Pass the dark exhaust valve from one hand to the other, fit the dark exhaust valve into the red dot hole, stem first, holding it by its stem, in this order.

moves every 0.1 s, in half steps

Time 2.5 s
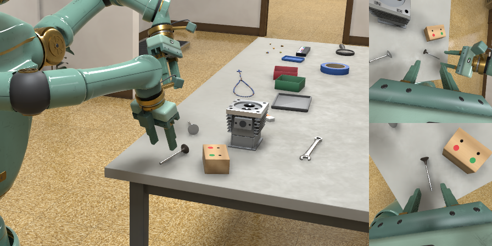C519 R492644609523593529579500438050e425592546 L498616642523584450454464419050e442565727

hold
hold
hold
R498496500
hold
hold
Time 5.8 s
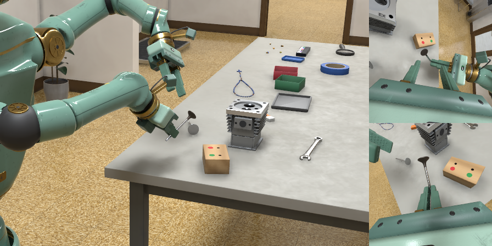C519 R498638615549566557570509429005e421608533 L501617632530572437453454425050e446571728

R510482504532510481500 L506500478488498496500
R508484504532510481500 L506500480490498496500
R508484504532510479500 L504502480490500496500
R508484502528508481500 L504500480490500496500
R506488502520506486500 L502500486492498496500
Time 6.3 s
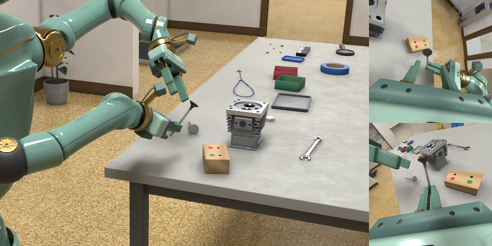C519 R500633616563540566566517427005e415624529 L503618626533565432452449429050e449573727

R502492500514504492500 L500500492494498498500
R500494500506502496500
L500498500
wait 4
R498500502
hold
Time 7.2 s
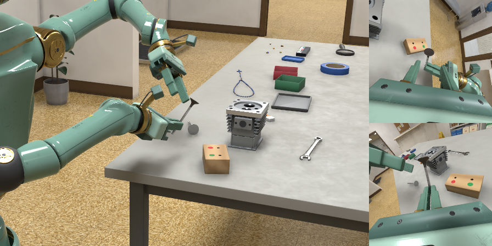C519 R501632616567531568565520427005e413627530 L503618625534562430452447430050e449574727

hold
hold
L508512490498500500490
L518524480498500502500
L525534475498500502500
L523534470498498502484
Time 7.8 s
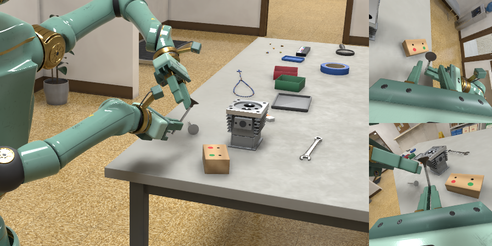C519 R501632616567531568565520427005e413628530 L507623621534562429453446430040e454571722

L515526474
L508516480
L504508490
hold
hold
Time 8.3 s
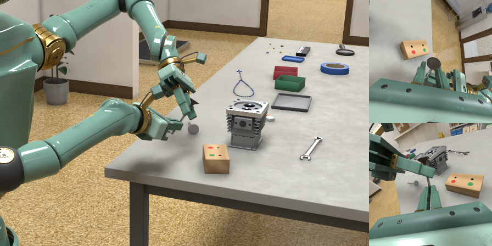C519 R501632616567531568565520427005e413628530 L509628617534562429454445430024e459567716

L498498500498500500483
hold
hold
L498498500500500500497
hold
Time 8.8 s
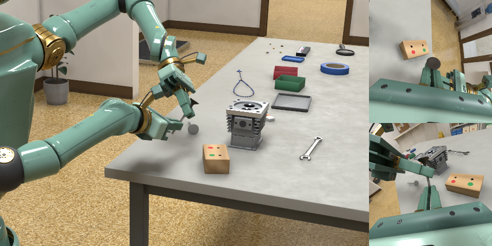C519 R501632616566531568565520427005e413627530 L509628617534561429454445431005e458567716

hold
L500498500500500500508
hold
hold
L498498500
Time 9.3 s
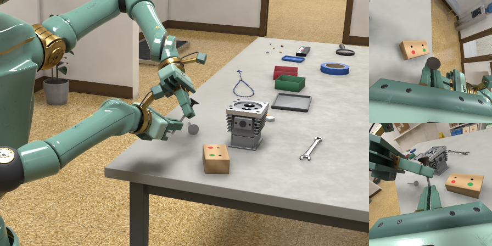C519 R501632616567531568565520427005e413628530 L509628617534561429454445431005e459567716

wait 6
L498496500
hold
hold
L498498500
R498502500500500500525
hold
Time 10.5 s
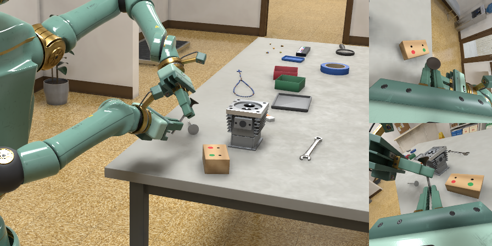C519 R501632616567531568565520427023e413628530 L509627617534561429454445431005e458567716

R500500500
hold
R496496500500500500508
R484492488
R475488473498500500500 L500498500
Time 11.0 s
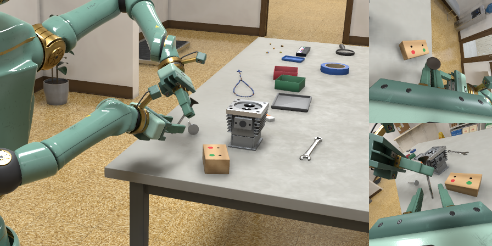C519 R500632615567531568565520427038e412628528 L509627617534561429454445431005e458567716

R475486463492498496500 L508496498504500492500
R481488458484496494500 L518496496508500484500
R499498466478494492500 L528494493513498476500
R516506478474494489503 L538492491517498468500
R526508487472494489500 L542490491517498464500
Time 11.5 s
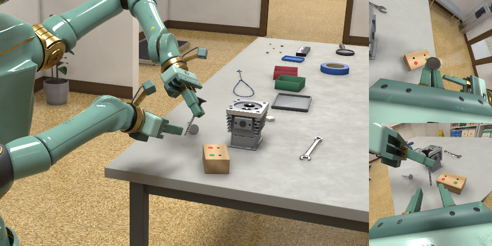C519 R498631606567538564569501428041e411622520 L517626615547561436444464425005e461564711

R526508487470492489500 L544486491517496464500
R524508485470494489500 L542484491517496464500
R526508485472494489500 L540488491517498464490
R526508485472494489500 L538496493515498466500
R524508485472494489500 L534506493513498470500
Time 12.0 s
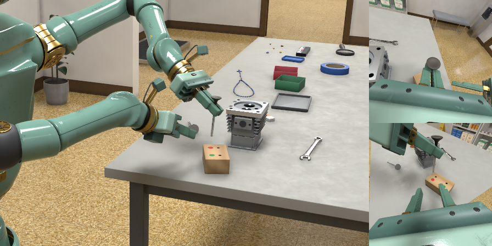C519 R506634602567548556572475436041e415612523 L528625612566552446439495421004e467568706

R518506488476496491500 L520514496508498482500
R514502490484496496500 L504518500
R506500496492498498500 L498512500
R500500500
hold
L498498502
